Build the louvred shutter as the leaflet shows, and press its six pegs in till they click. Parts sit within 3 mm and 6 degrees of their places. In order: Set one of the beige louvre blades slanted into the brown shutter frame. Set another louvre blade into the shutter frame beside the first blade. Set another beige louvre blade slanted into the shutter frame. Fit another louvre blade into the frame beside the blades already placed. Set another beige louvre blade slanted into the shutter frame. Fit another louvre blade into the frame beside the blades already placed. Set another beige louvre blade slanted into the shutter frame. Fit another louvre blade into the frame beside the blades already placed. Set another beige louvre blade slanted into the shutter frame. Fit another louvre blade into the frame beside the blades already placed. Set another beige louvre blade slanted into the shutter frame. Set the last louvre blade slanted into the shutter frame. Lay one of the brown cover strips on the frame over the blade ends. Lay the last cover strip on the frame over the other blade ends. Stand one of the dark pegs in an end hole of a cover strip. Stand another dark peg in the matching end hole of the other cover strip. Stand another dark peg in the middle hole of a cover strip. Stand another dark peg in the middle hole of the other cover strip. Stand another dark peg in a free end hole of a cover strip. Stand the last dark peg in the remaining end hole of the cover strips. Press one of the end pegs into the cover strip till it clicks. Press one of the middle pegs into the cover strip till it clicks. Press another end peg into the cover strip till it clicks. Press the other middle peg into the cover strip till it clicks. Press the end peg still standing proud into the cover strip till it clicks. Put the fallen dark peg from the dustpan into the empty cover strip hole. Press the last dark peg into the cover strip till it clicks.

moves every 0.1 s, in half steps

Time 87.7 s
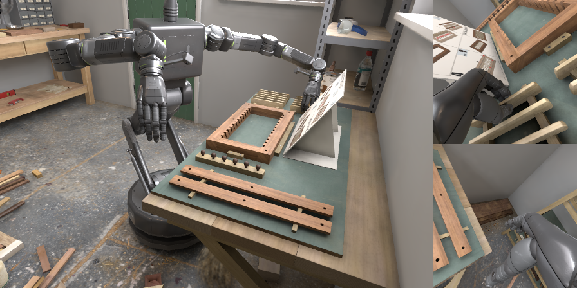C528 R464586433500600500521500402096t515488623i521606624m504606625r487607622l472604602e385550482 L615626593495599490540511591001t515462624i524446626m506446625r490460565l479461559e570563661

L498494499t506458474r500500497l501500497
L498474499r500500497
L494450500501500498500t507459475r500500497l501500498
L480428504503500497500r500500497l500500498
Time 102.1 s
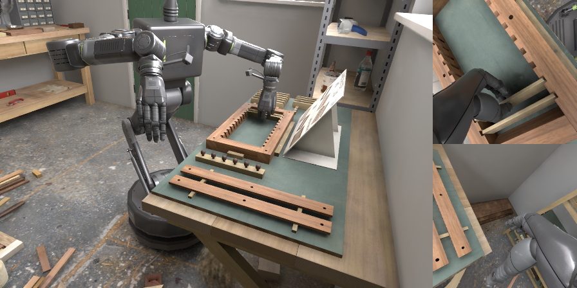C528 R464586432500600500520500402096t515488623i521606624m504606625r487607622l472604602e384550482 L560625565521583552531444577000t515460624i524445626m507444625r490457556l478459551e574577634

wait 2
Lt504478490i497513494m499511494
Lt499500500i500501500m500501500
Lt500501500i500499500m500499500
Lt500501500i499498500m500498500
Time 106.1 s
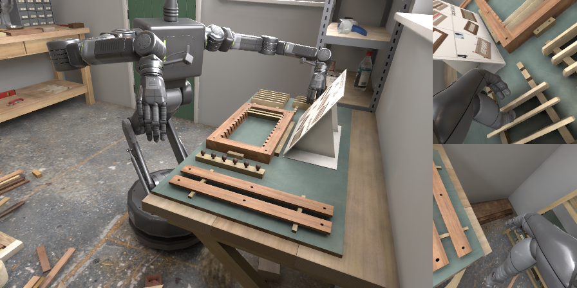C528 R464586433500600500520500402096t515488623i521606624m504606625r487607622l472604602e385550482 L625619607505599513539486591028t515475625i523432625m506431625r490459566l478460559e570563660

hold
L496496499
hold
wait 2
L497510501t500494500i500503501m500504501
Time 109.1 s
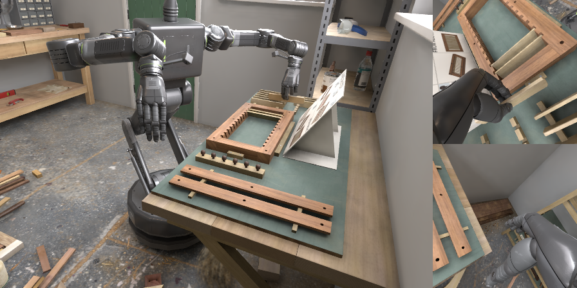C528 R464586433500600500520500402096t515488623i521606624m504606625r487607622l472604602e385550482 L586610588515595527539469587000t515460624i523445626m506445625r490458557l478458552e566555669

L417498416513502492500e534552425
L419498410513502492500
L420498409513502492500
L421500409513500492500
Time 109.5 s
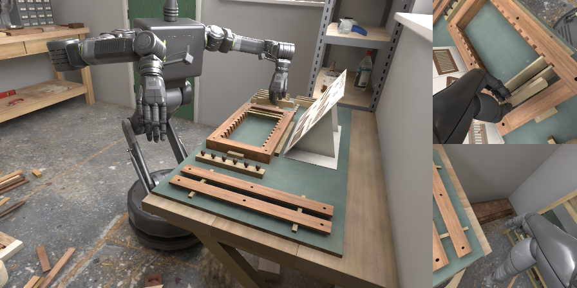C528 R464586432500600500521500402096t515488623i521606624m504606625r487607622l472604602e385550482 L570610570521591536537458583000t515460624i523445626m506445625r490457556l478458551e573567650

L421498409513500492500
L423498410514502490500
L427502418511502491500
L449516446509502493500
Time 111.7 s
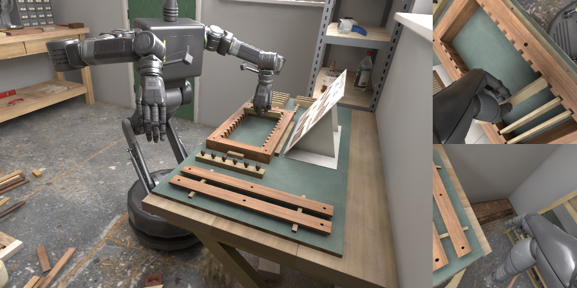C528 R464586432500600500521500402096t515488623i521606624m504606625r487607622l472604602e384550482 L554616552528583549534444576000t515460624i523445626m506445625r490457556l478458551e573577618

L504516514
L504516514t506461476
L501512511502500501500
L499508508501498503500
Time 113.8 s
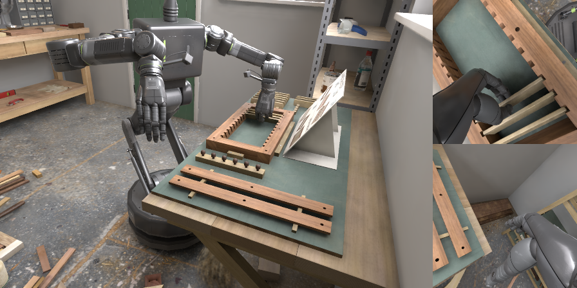C528 R464586432500600500521500402096t515488623i521606624m504606625r487607622l472604602e384550482 L557625558522583552534444575008t515464623i522441625m507441625r490457556l478458551e573580625

Lt500511501i501490500m500489500r500501504l500501502
Lm500492500r500502507l500501504
Ll500501503
Lt500503500r500500504l501502505
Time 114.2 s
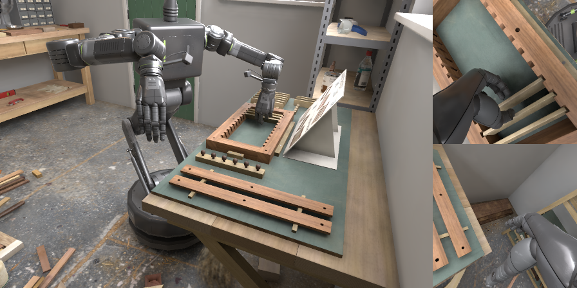C528 R464586432500600500521500402096t515488623i521606624m504606625r487607622l472604602e384550482 L557625558521583552534444576025t515472624i523432625m507432625r490459562l478459555e573580626

Lr500500502
Lt500503500r500500502l501501503
Lt500503500
L498486495t500504501r500500501l500500501e503490491
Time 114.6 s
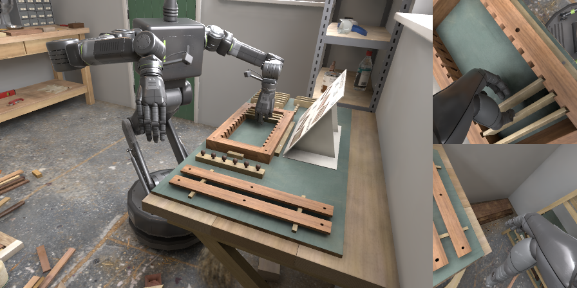C528 R464586432500600500521500402096t515488623i521606624m504606625r487607622l472604602e384550482 L557625558521583552534444576027t515474624i523432625m507432625r490459565l479461559e573580626

L493466483l500500501
L508452490497500501500t500501500
L540454518493500502500t500498500
L570464550488500504500
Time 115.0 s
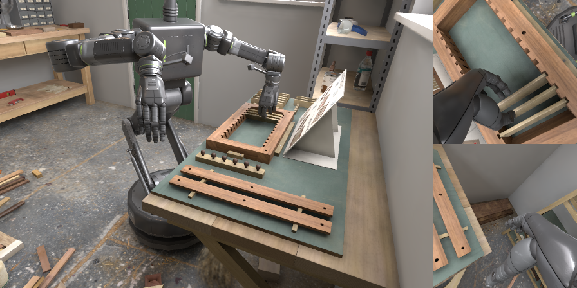C528 R464586432500600500521500402096t515488623i521606624m504606625r487607622l472604602e384550482 L562617559520585549535447577029t515476624i523431625m507432625r490459566l479461559e574576626

L584480569485500506500
L588490577485500506500
L588494577488500504500
L588494575488498504500
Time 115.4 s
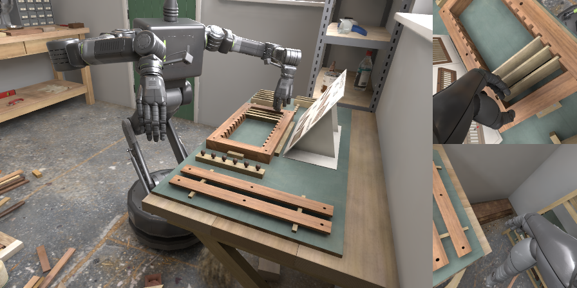C528 R464586433500600500520500402096t515488623i521606624m504606625r487607622l472604602e384550482 L580615574517590541537456582028t515475625i523431625m507432625r490459566l479461559e574570646

L586496574487498506500
L586494576485500506500
L588494577486500504500
L586494576486500504500
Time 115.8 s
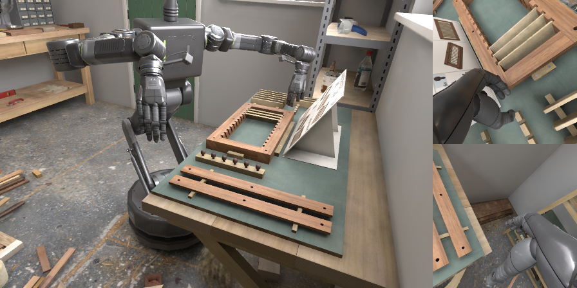C528 R464586433500600500521500402096t515488623i521606624m504606625r487607622l472604602e384550482 L598615589513594531537466586028t515475625i523431625m507432625r490459566l479461559e570562661

L586494576488500504500
L586494576488500504500
L586494576488500504500
L586496576488500504500
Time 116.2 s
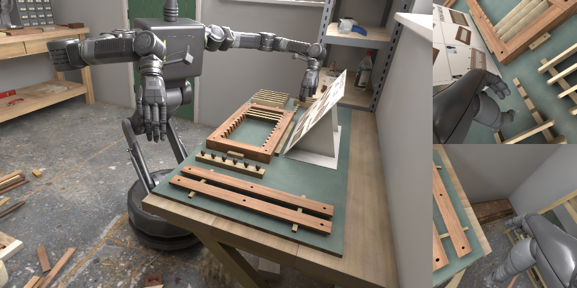C528 R464586433500600500521500402096t515488623i521606624m504606625r487607622l472604602e385550482 L616614604509597523538476589028t515475625i523431625m507432625r490459566l479461559e568559665

L586498574486500504500
L568510560489502502500
L540528537
L516528516500500500500
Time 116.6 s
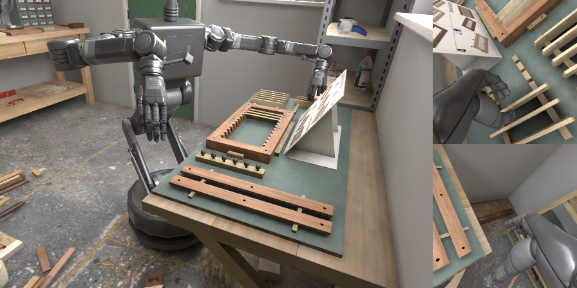C528 R464586433500600500521500402096t515488623i521606624m504606625r487607622l472604602e385550482 L629618615507598516539483590028t515475625i523432625m507432625r490459566l479461559e570563661

L502514505
hold
hold
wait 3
L496496499
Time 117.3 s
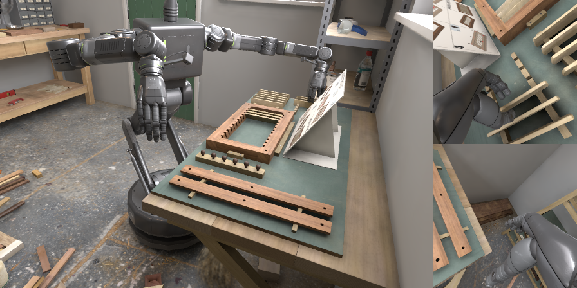C528 R464586433500600500520500402096t515488623i521606624m504606625r487607622l472604602e385550482 L629619615507598516539482590028t515475625i523431625m507432625r490459566l479461559e570563660

L497496497
hold
hold
hold
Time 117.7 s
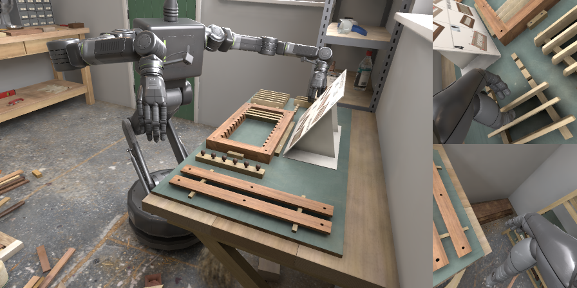C528 R464586433500600500521500402096t515488623i521606624m504606625r487607622l472604602e385550482 L629619614507598516539482590028t515475625i523432625m507432625r490459566l479461559e570564660

L497508501t500494500i500504500m500505500e503494499
L496520501
L497526501498500499500t500494500i500505500m500505500
L497526501t500495500i500505500m500505500
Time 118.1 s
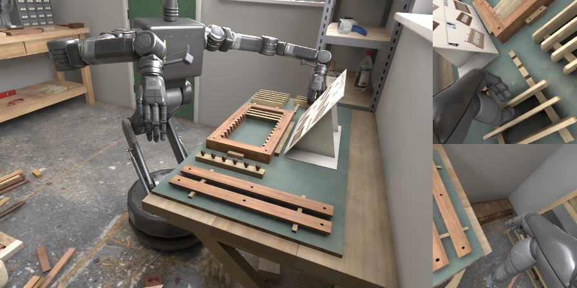C528 R464586433500600500521500402096t515488623i521606624m504606625r487607622l472604602e385550482 L629624614507599516539483591017t515469625i523436625m507437625r490459566l479461559e570563660

L497516501t500495500i500505500m500505500
Lt500495500i500505500m500505500
Lt500495500i500505500m500505500
Lt500495500i500505500m500505500
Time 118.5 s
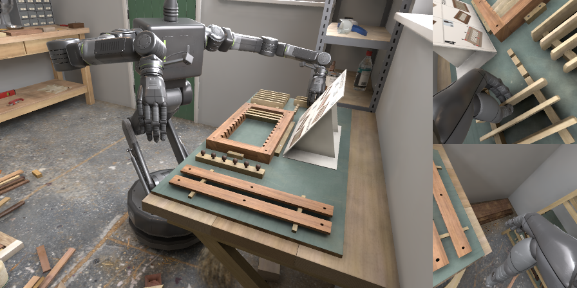C528 R464586433500600500521500402096t515488623i521606624m504606625r487607622l472604602e385550482 L629625614507599516539483591005t515463625i523442626m507443626r490459566l479461559e570564660

Li500505500m499503500
L497496501t500498499i500502500
Lt502481493i498508497m499509496r500500499l500499499
Lt504465483i497515493m499516491r500500497l501500497
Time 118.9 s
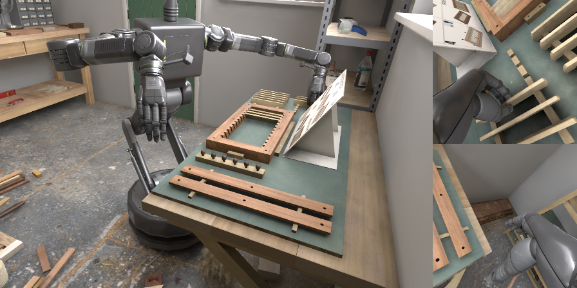C528 R464586433500600500521500402096t515488623i521606624m504606625r487607622l472604602e385550482 L629625614507599516539483591002t515462625i523444626m506444626r490459565l478461559e570564660

Lt507456473i496521489m498522486l501500497
L497492501r500500497l501499497
L497472501t506457474i495522489m496522487r500500497l501499498
L496448501m497523486l500500498
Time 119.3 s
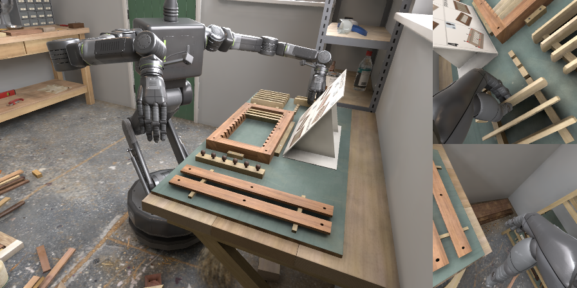C528 R464586432500600500520500402096t515488623i521606624m504606625r487607622l472604602e385550482 L629622614507599516539483591000t515460624i523445625m507445626r490459561l479460555e570563660

L480430491503500499500t507458474r500500497l500500498
L459426479
L431448466505500498500r500499497l500499498
L412474455506500496500
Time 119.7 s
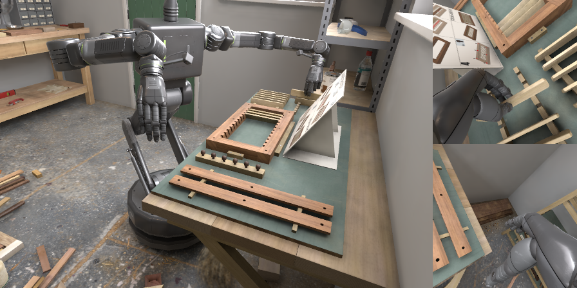C528 R464586433500600500521500402096t515488623i521606624m504606625r487607622l472604602e384550482 L619610610509598518539480590000t515460624i525445625m506444626r490459558l479460553e567557666

L399492448508502496500
L400496446508502496500r500499498l500499499
L403496443508502496500
L406496440506500494500
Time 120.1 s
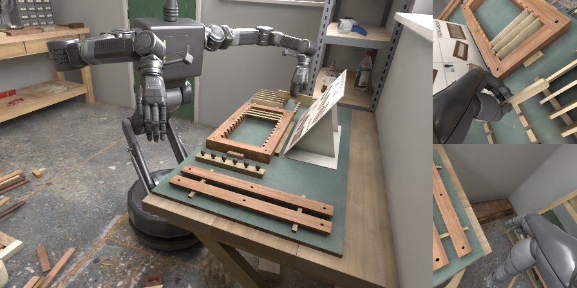C528 R464586433500600500520500402096t515488623i521606624m504606625r487607622l472604602e385550482 L599610598512596524539473588000t515460624i525445625m506444626r490458556l478459551e564553671

L411496433506500494500
L415496428508502494500
L421498422510502495500
L425498417510500495500
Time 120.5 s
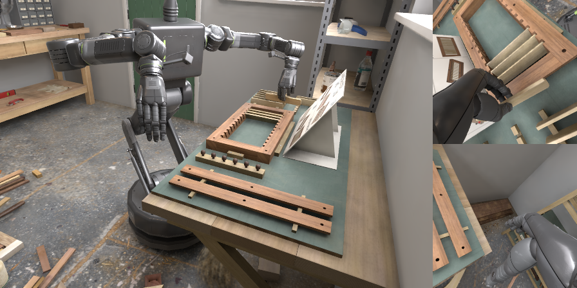C528 R464586433500600500520500402096t515488623i521606624m504606625r487607622l472604602e385550482 L584610585517594529538466586000t515460624i525445625m506444626r490458556l478459551e568559665

L430498414508500494500e531550416
L430498414509502493500
L430498414511502493500
L430498414511502493500
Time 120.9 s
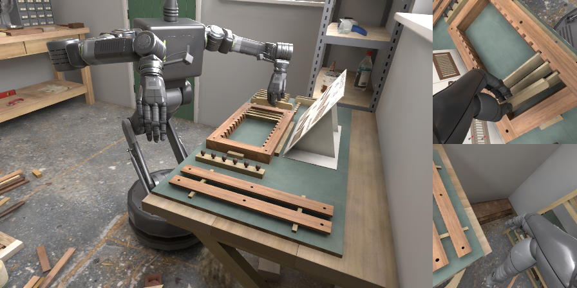C528 R464586432500600500520500402096t515488623i521606624m504606625r487607622l472604602e385550482 L568610565522590537537457582000t515460624i525445625m506444626r490458556l478459551e574570645

L430498414509502493500
L430498416509502493500
L430500416511500493500
L435504425508500494500
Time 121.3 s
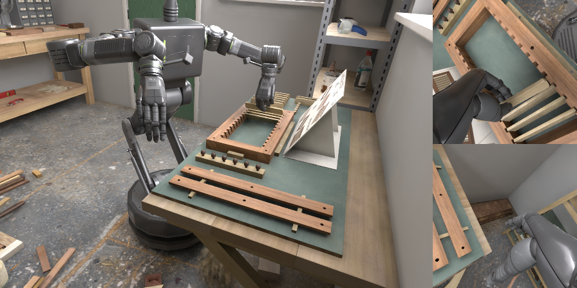C528 R464586432500600500521500402096t515488623i521606624m504606625r487607622l472604602e384550482 L556610550526587543536450579000t515460624i525445625m506444626r490458556l478459551e574576619

L457516453506502496500t508458474i494522488r499499500l500500499
L482526483503502497500
L497520501
hold
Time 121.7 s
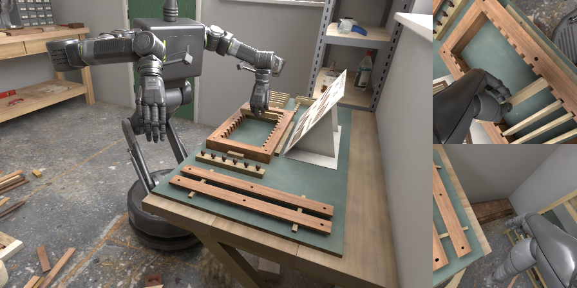C528 R464586432500600500521500402096t515488623i521606624m504606625r487607622l472604602e384550482 L550614544528585545535447577000t515460624i523445625m506445626r490457556l478459551e572579610

hold
hold
hold
hold
L501498504
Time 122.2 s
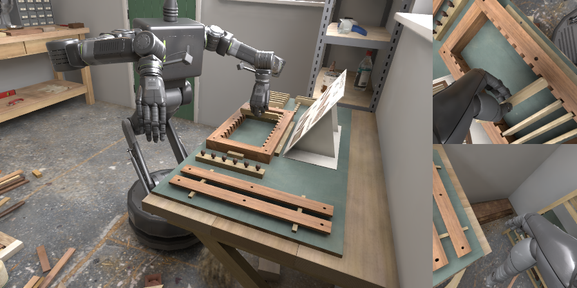C528 R464586432500600500520500402096t515488623i521606624m504606625r487607622l472604602e384550482 L550614544528585545535447577000t515460624i523445625m506445626r490457556l478459551e572579610

L502500507
hold
hold
hold
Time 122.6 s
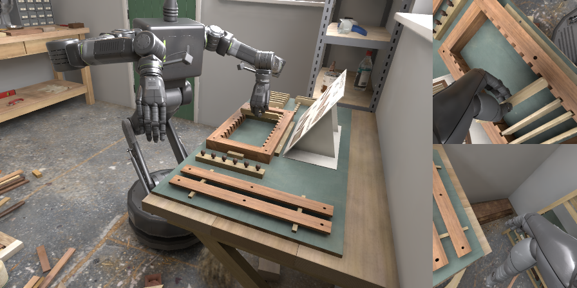C528 R464586432500600500521500402096t515488623i521606624m504606625r487607622l472604602e384550482 L550614544528585545535447577000t515460624i523445625m506445626r490457556l478459551e572579611

L501500503503498499500
L501500503505498498500
L503502503508498496500
L503504503506498496500
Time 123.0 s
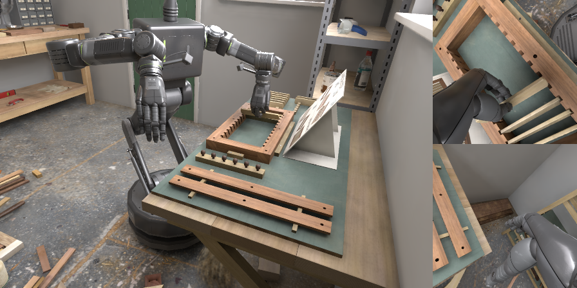C528 R464586432500600500521500402096t515488623i521606624m504606625r487607622l472604602e384550482 L551615545529582549533443576000t515460624i523445625m506445626r490457556l478459551e572579609

L502508505
L503512510
L504514514
L504516514
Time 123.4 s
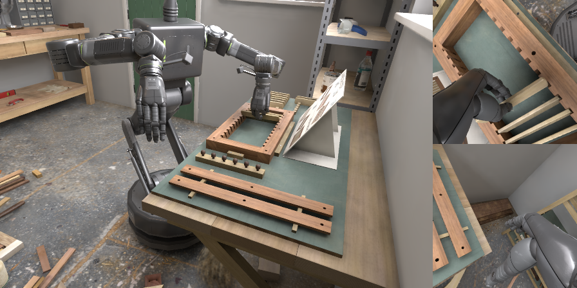C528 R464586432500600500521500402096t515488623i521606624m504606625r487607622l472604602e384550482 L552617546530582549532443575000t515460624i523445625m506445626r490457556l478459551e572579611

L502512513501500503500
L501508511501498503500
L502506507502496505500t507459475i495523488m498523485
L504508508504494508500
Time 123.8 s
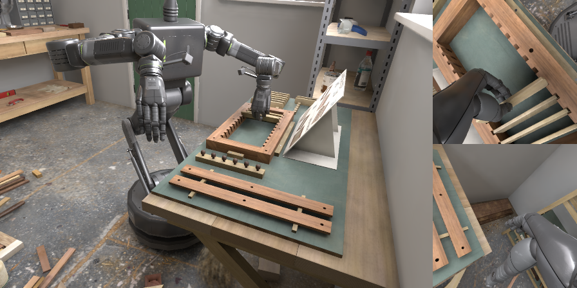C528 R464586432500600500520500402096t515488623i521606624m504606625r487607622l472604602e384550482 L552620548526582551533443575000t515460624i524445625m506445626r490457556l478459551e572580613

L505514510504494508500
L506518515502496505500
L506520519
L504522518
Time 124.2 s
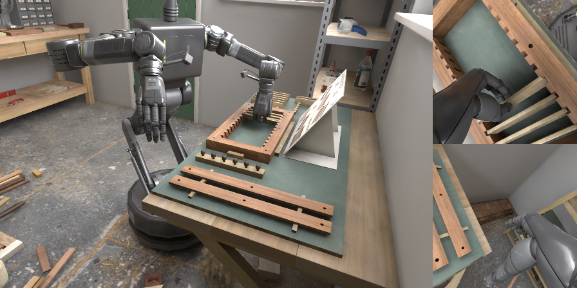C528 R464586432500600500521500402096t515488623i521606624m504606625r487607622l472604602e384550482 L554624550522582553532443575000t515460624i525445625m506445626r490457556l478459551e572581615

L502514513
hold
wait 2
Lt503477490i497512495m499512493
Lt500499500i500501500m500501500
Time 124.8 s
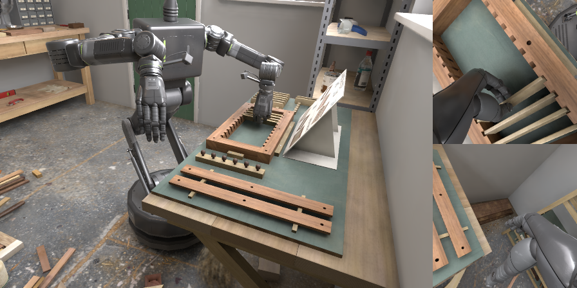C528 R464586432500600500520500402096t515488623i521606624m504606625r487607622l472604602e384550482 L554625551522582553532443575001t515460624i525445625m506445626r490457556l478459551e572582617

Lt500501500i500499500m500499500
Lt500501500i500499500m500499500
L501500504t500501499i500498499m500498499
Lt501502499i500498499m500498499
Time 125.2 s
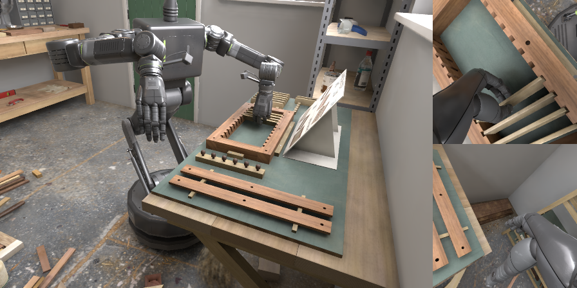C528 R464586432500600500521500402096t515488623i521606624m504606625r487607622l472604602e384550482 L554625551523582553532443575006t515463624i525442625m507442626r490457556l478459551e572582617

Lt501509500i500492500m500492500r500502503l500501503
Lt500512500i499488500m500489500r500503504
Li499491500m500492500r500502507l501502506
Lt500505500i499496500l501501503
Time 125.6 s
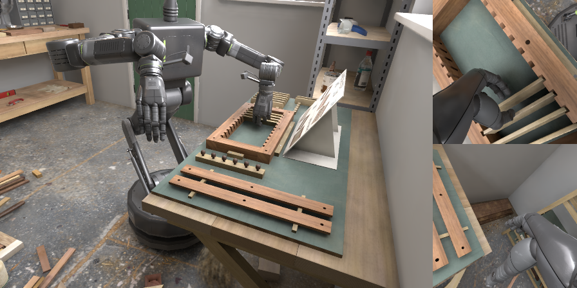C528 R464586432500600500521500402096t515488623i521606624m504606625r487607622l472604602e384550482 L554625551523582553532442575028t515474624i524431625m507432625r490460562l478461555e572582617

Lr500500504
Ll500500502
Lr500500502
hold
L496486494l501500502
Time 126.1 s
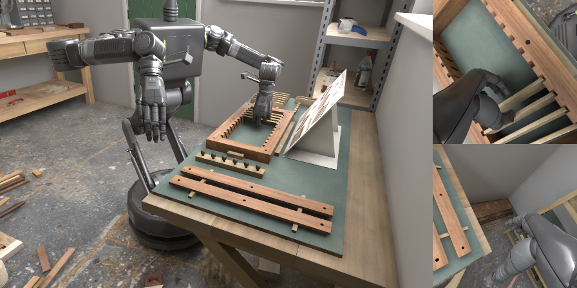C528 R464586432500600500521500402096t515488623i521606624m504606625r487607622l472604602e384550482 L554625551523582553532442575029t515475624i524431625m507432625r490460565l478461558e572582617

L491464482r500500501
L507452492497500501500
L538452524492500504500
L569466558490500505500
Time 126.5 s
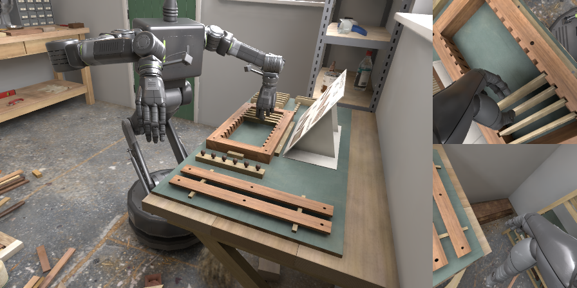C528 R464586432500600500521500402096t515488623i521606624m504606625r487607622l472604602e384550482 L558616552521584550533446577029t515475624i524431625m507432625r490460566l479461559e573579617

L581482579488500504500e514466606
L583492584488500504500
L583496584490500505500
L584496582490500505500
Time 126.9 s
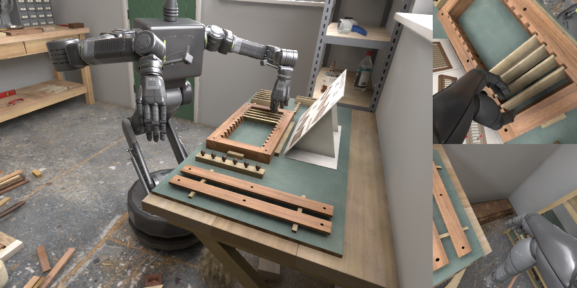C528 R464586433500600500520500402096t515488623i521606624m504606625r487607622l472604602e384550482 L576615569518588543535453581029t515475624i524431625m507432625r490460566l479461559e574572640

L583496584490500505500
L583494584490500505500
L583494584488500504500
L583494584488500504500
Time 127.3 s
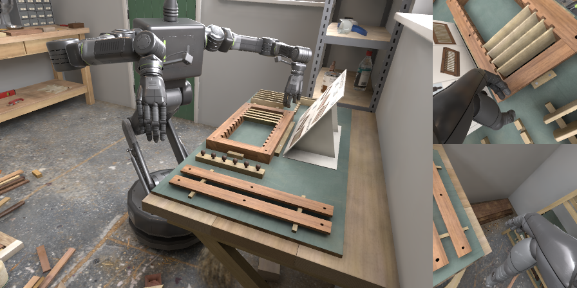C528 R464586432500600500521500402096t515488623i521606624m504606625r487607622l472604602e384550482 L594615586515592536537461585029t515475624i524431625m507432625r490460566l479461559e571564657

L583494584490500505500
L584494582490500505500
L584494582490500503500
L582496581490500503500
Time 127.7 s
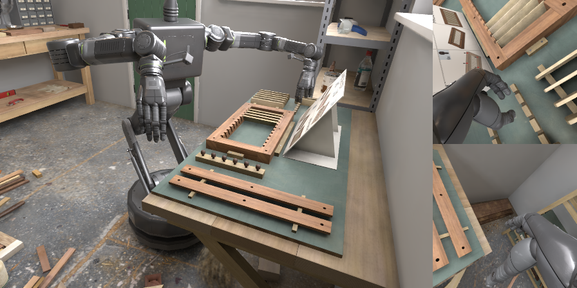C528 R464586432500600500521500402096t515488623i521606624m504606625r487607622l472604602e385550482 L611614603512595529538469587029t515475624i524431625m507432625r490460566l479461559e568559666

L581494583489500502500
L582496581488500504500
L582498581490500503500
L566510567492500504500
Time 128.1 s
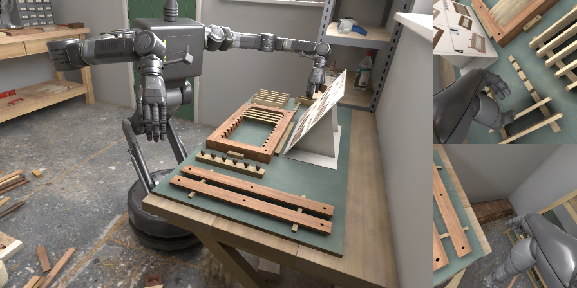C528 R464586433500600500521500402096t515488623i521606624m504606625r487607622l472604602e385550482 L628614619509598520538478590029t515475624i524431625m507432625r490460566l479461559e568560664

L539526541
L515530518
L502516505501500498500
hold
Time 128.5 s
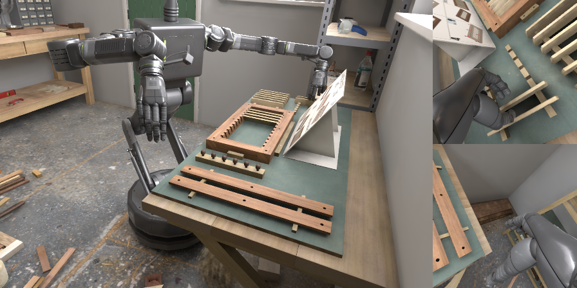C528 R464586432500600500521500402096t515488623i521606624m504606625r487607622l472604602e385550482 L632619623508598519538479590029t515475624i524431625m507432625r490460566l479461559e570563660

hold
hold
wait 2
L497496497
hold
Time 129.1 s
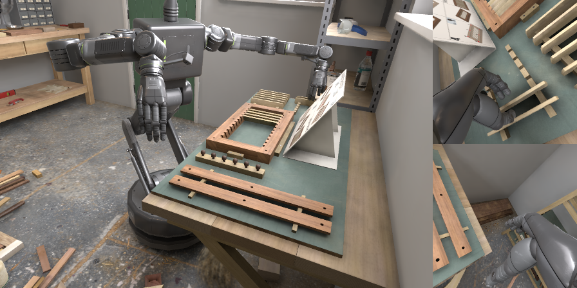C528 R464586433500600500520500402096t515488623i521606624m504606625r487607622l472604602e385550482 L632619623508598519538479590029t515475624i524431625m507432625r490460566l479461559e570563660

hold
hold
L498508499t500495500i500504500m500505500
L498522499
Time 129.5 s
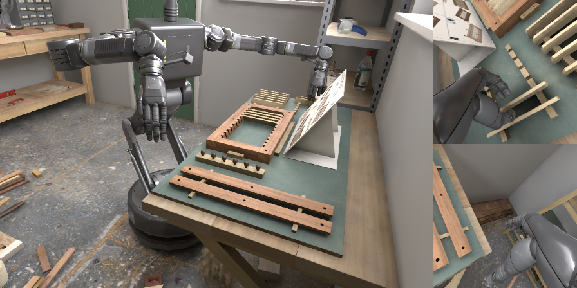C528 R464586433500600500521500402096t515488623i521606624m504606625r487607622l472604602e385550482 L632620622508598519538479590024t515473624i524433625m507434625r490460566l479461559e570563660

L496528501i500505500m500505500
L497524501t500496500i500505500m500505500
L497514501t500496500i500505500m500505500
Li500505500m500505500
